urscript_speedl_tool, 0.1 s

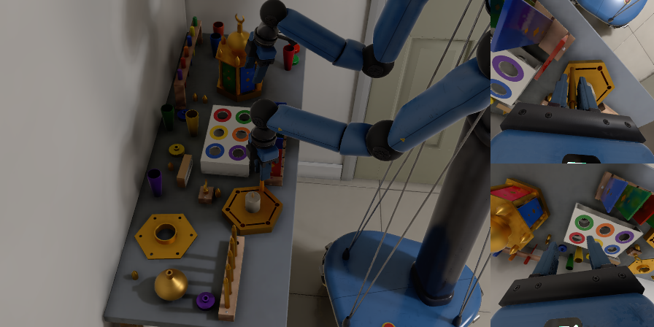R 23 1191 1483, -24 97 6, 37 14 -92, 54. L 46 1302 1176, 0 100 0, 41 0 -91, 21. Base. Camera 1404, 0 73 68, 100 0 0

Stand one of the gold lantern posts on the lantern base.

speedl(in_tool([0.000, 0.000, 0.000, 0.00, 0.00, 0.00]), a=5) # right
rq_move(108) # right
speedl(in_tool([-0.003, -0.001, 0.003, 0.00, 0.00, 0.00]), a=5) # left
rq_move(182) # left
set_base([0.000, 0.000, 0.00])
